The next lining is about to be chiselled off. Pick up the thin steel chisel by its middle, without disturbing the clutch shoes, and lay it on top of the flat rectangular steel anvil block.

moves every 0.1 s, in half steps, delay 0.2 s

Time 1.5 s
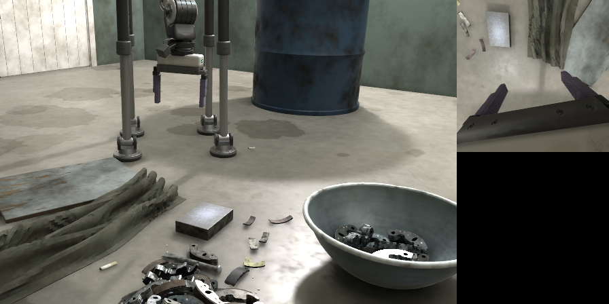C518 R466570546496600498402496518110e432464615

hold
R499500498
R498498488498504501500
R498494470496510500500
R496490448495518498500
R492484428492526497500
R485480411490534498500
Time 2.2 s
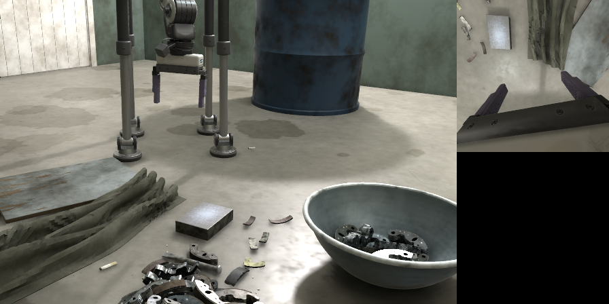C518 R466569543496600497402496521110e433464614

R480476400489540497500
R471472393488546495500
R462468393489552492500
R458468398491558491500
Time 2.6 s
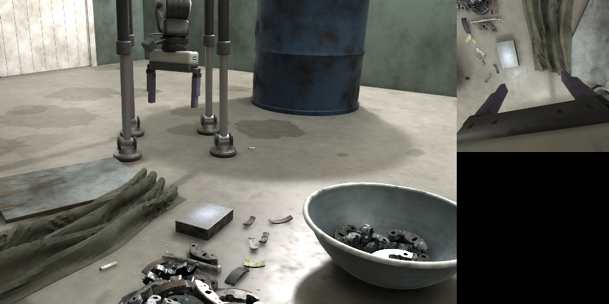C518 R463566527496600492409500541110e442467609

R453470405492564489500
R456472415494566485500
R459476429497566481500e569490428
R468482442500566478500e569484426
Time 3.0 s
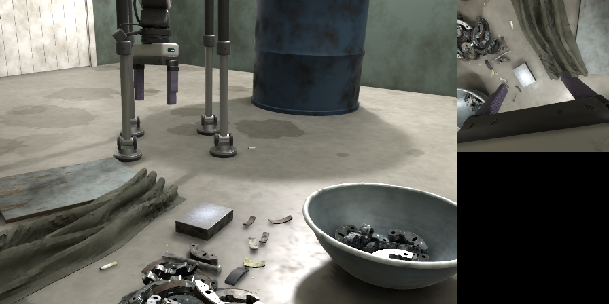C518 R455560506499599487432509573110e456468598

R483488455503566476500e566478423
R493490461504564473500e559474422
R511492465507558469500e552468423
R525494469506554468500e547466426
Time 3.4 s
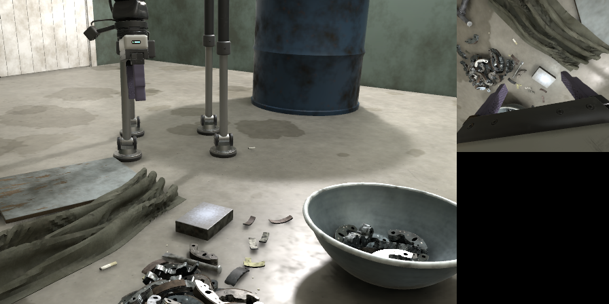C518 R448556494507599485473516595110e469465583

R536492470507548465500e540462430
R546490472506542468500e534460435
R552486471506536468500e528462441
R552484471505530470500e522464448
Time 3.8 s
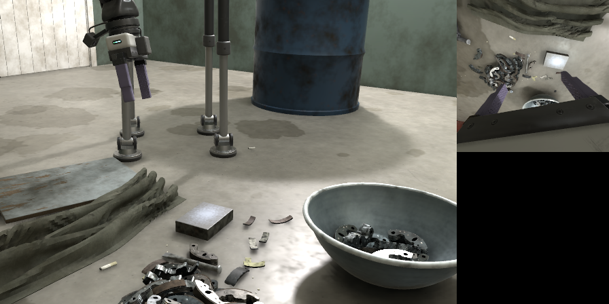C518 R452555488523596483515514598110e479459568

R547484473505526475500e517470455
R543484475503520480500e513472464
R533486481503514485500e509480473
R520490487501508488500e502488483
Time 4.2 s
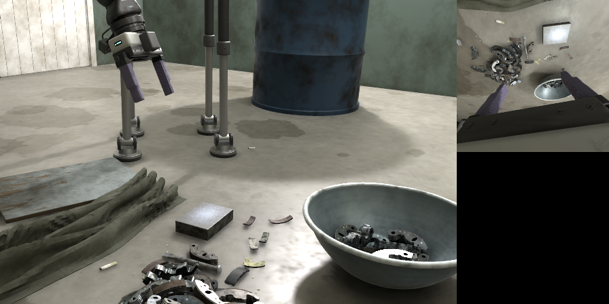C518 R463552482538590480538505592110e484451558

R511496494
R504498498
hold
hold
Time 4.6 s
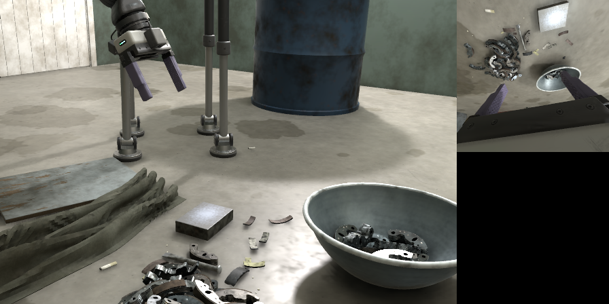C518 R467550479544587478545500589110e485448554

R501498497500500500460
R508490485500502500460
R516478467500502500460
R526462446
R530452432500502500460
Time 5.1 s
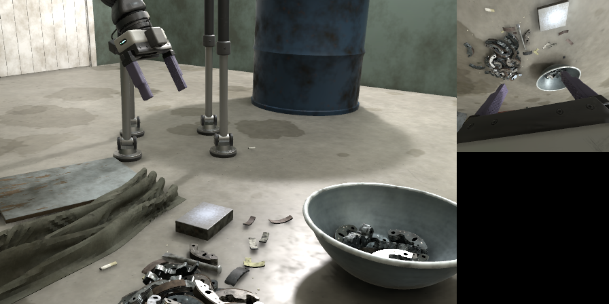C518 R468549478544587477545500589110e485448553

R528458441500502500460
R520472460500502500460e502478474
R509488482500502500460
R503496494500500500460
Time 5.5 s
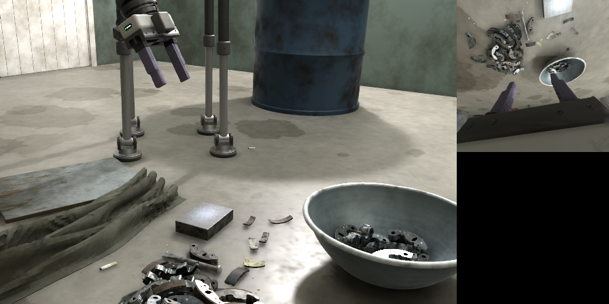C518 R473541467544587477546500589068e485443548

hold
R500500500
hold
hold
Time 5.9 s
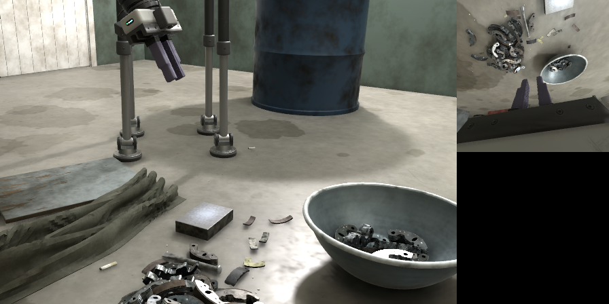C518 R475540464544587477546500589013e485442546

hold
R500502500
R500506500e500506500
R500514500e500516500
R500524500e503524501
R500530500e503532501
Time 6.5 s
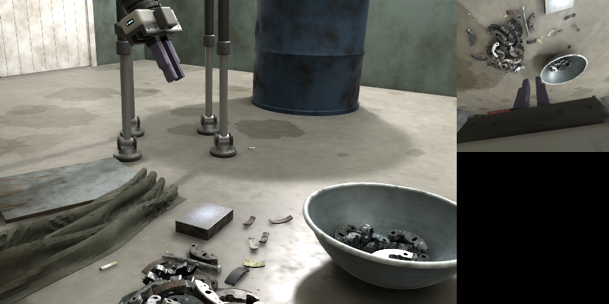C518 R475540464544587477546500589013e485442546

R500536500e503538501
R500544500e500544500
R500552500e496548500
R500558500e490548498
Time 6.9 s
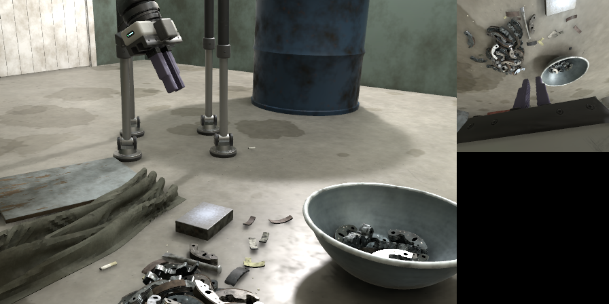C518 R475546464544587477546500589013e486448546

R500554500e493546499
R498548501e497546499
R500546500e500546500
R500546500e500546500
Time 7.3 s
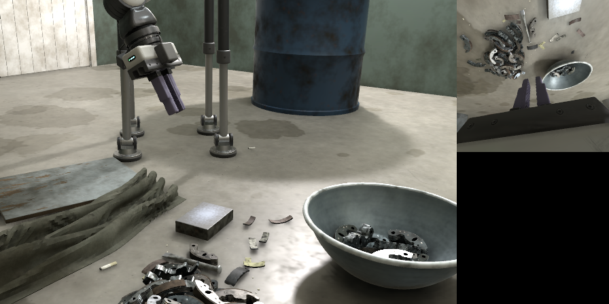C518 R475557464544587477546500589013e484457546

R500548500e500546500
R500546500e500546500
R500544500e501546502
R500542500e503544501
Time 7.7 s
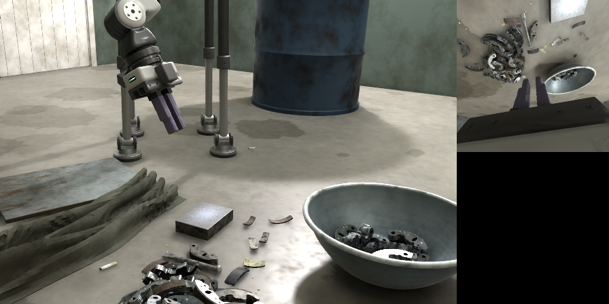C518 R474566464544587477546500589013e484467546

R500546500e501546502
R500544500e503546501
R500546500e500546500
R500544500e502544499
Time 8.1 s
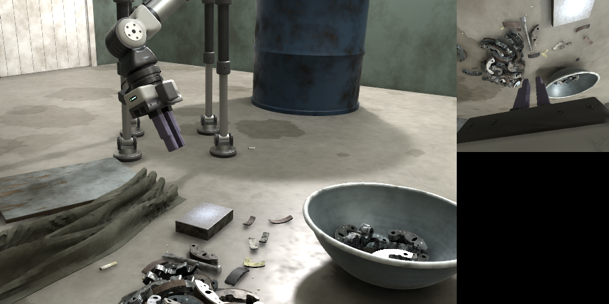C518 R475575464544587477546500589013e484476546

R500546500e500546500
R500546500e500546500
R500546500e500546500
R500548500e500546500
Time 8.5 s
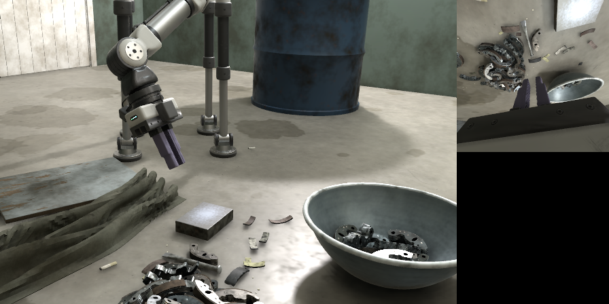C518 R474584464544587477546500589013e484485546

R500548500e500548500
R500546500e501548502
R500544500e501546502
R500542500e503544501
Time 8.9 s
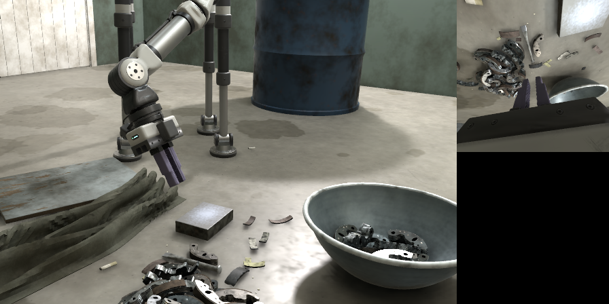C518 R475594464544587477546500589013e484494546

R500544500e502544499
R500548500e500546500
R500548500e498546501
R500544500e500546500
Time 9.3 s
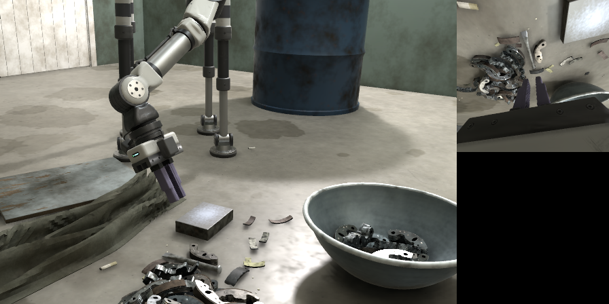C518 R475602464544587477546500589013e484503546

R500544500e500544500
R500544500e500544500
R500546500e500544500
R500546500e500546500
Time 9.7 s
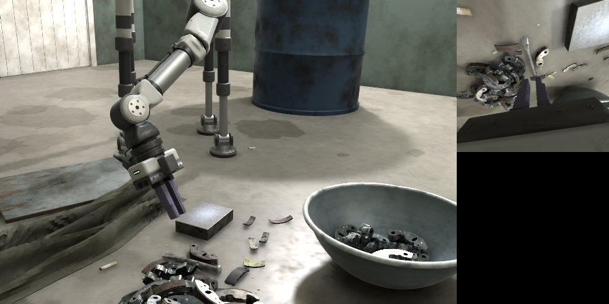C518 R475612464544587477546500589013e484513546

R500546500e500546500
R500542500e503546501
R500536500e508544503
R500530500e510540502
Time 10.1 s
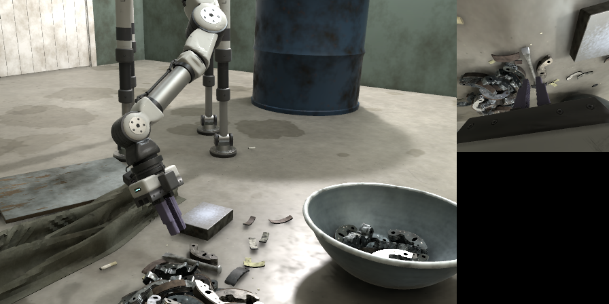C518 R475621464544587477546500589013e484522546

R500520500e507526501
R500512500e502514499
hold
hold
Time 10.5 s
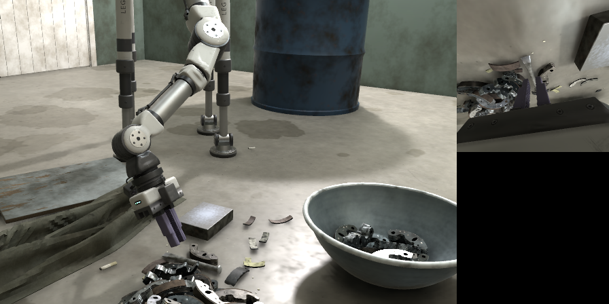C518 R474627464544587477546500589013e486529546

hold
R501510497
R501518497
R503524496
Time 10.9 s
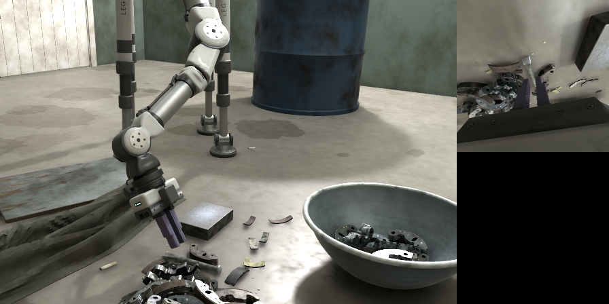C518 R475627464544587477546500589013e486530546

R504524495
R509522491
R511518487
R517512485
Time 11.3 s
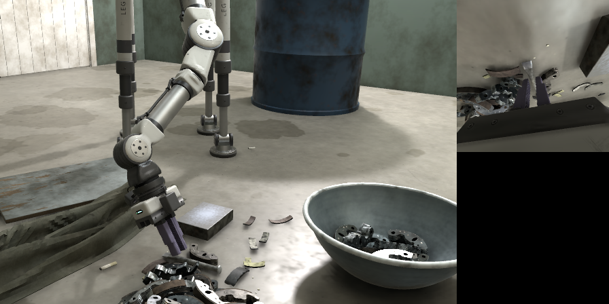C518 R475632463544587477546500589013e482530545

R519508484
R521506484
R520502487
R518500491
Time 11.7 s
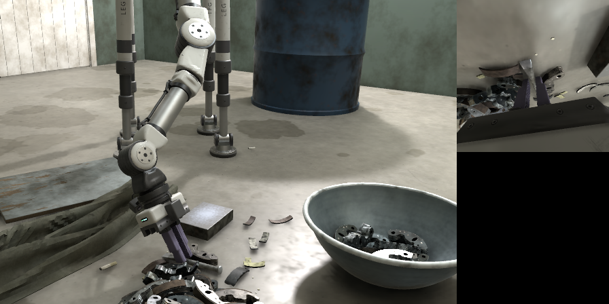C518 R479634460544587477546500589013e477529543

R511500494
hold
hold
hold
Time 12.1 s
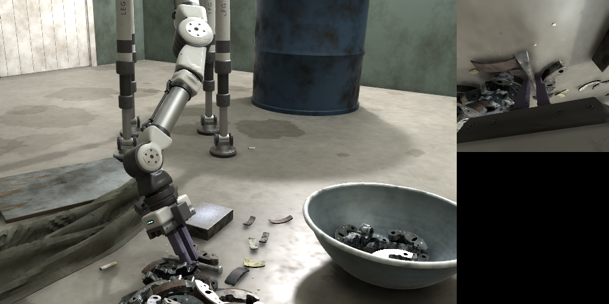C518 R481635459544587477546500589013e476529541

R500500500500498500487
hold
hold
hold
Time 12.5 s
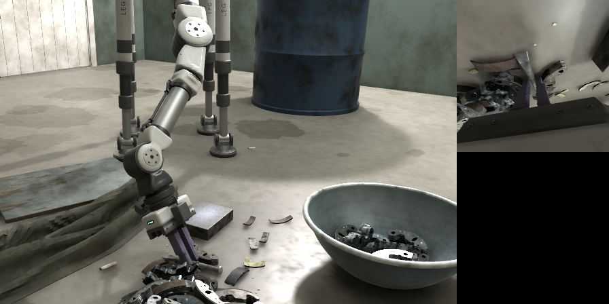C518 R482635459544587478546500589013e475529541

hold
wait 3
R500492500
R500478500
R501456502
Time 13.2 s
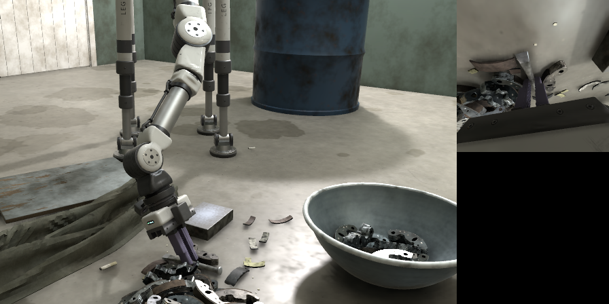C518 R482635459544587478545500589010e475529541

R504440507500504500500e575492522
R507438530500520500500e605498549
R509450556502538499500e619504578
R509472574500552500500e619502589
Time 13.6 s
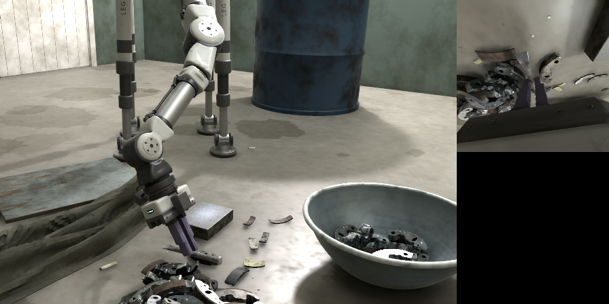C518 R482627459544587477546500589010e485528544

R508490577500556500500e605488581
R507502578502558499500e593476571
R506504576502560499500e583470565
R506504576502560499500e576462560
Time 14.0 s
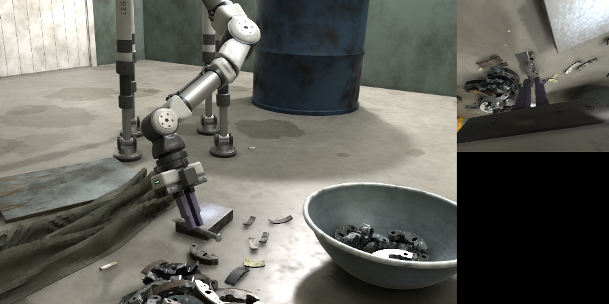C518 R483619471534587464571501570010e508527560

R507502575502560499500e571454553
R506502580502560499500e567448551
R507502582500558500500e562444545
R506510580501550502500
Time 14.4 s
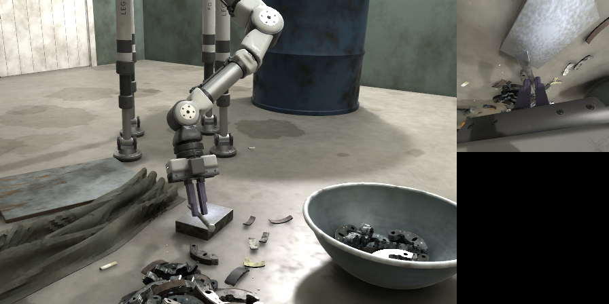C518 R484620486518587454593500536010e523520572

R506518569501538502500
R505522545502522499500
R504522521
R500514504
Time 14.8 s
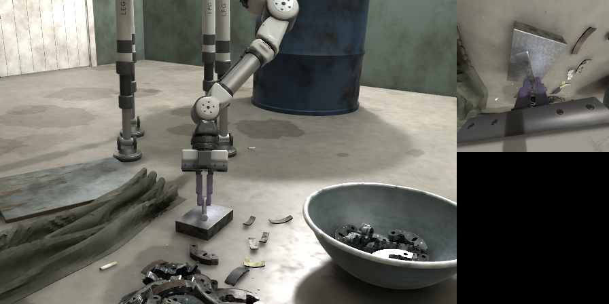C518 R485622502501587450600500502010e533512580

hold
R500500500
hold
hold
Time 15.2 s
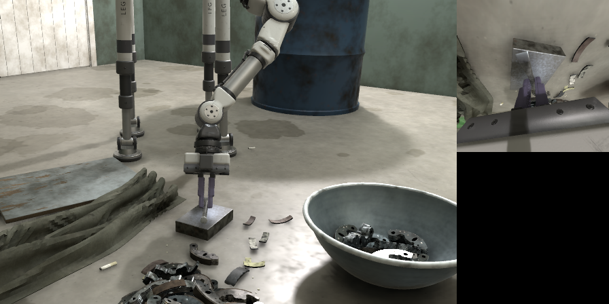C518 R486625505500587451600500498010e533512581

R499502498
R501506497
R500510496
R501510497
R499508498
R500508500
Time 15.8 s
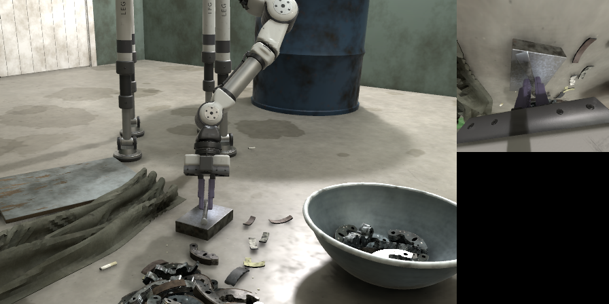C518 R486626504500587451600500498010e533513581

R500508500
R500500500
hold
hold
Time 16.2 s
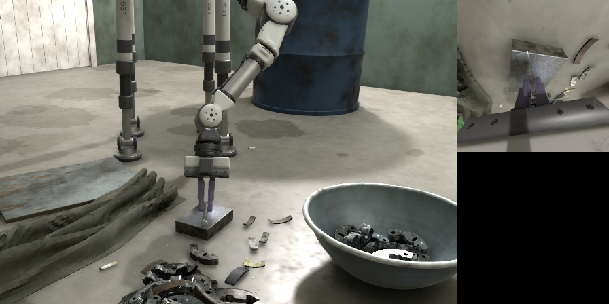C518 R486627504500587451600500498010e532514581

hold
hold
hold
R500500500500500500514
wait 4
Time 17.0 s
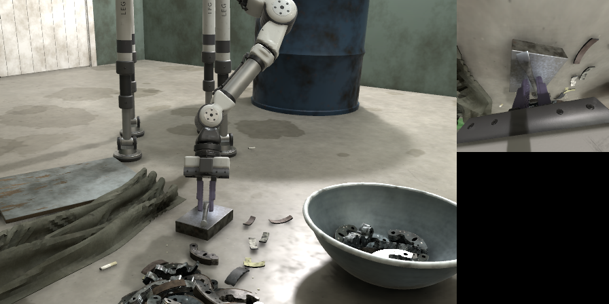C518 R486627504500587451600500498022e532514581

hold
R499494503500500500540
R499480507500500500540
R500456513500500500540
R501428520500500500540
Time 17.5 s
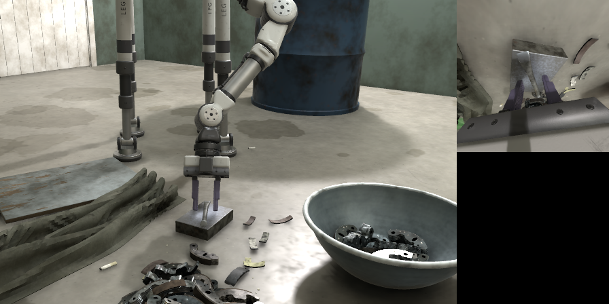C518 R486626504500587451600500498045e532514581

R501408524500500500540e540436520
R501400524500500500529e540428520
R500410522e532436517
R499432516e521454514
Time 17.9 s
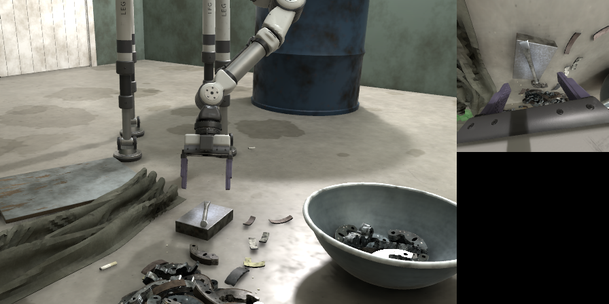C518 R486611508500587451600499498103e538506585

R499462512e514470509
R500484504
hold
hold
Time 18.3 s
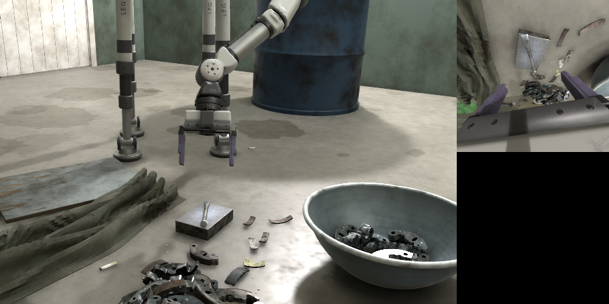C518 R486599512500587451600499498110e543495588

hold
hold
hold
hold
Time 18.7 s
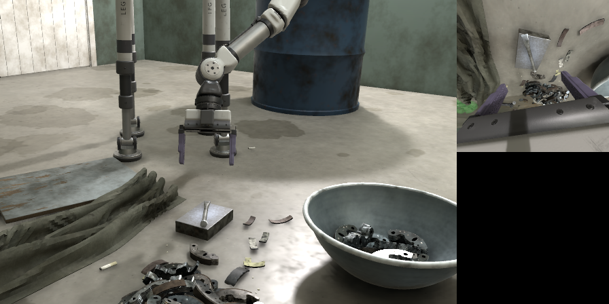C518 R486599511500587451600499498110e543495588

hold
hold
hold
hold
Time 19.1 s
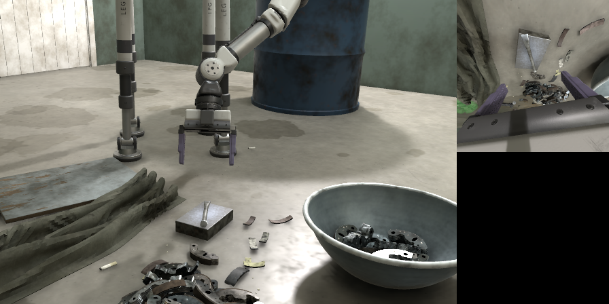C518 R486599511500587451600500498110e543495588

done
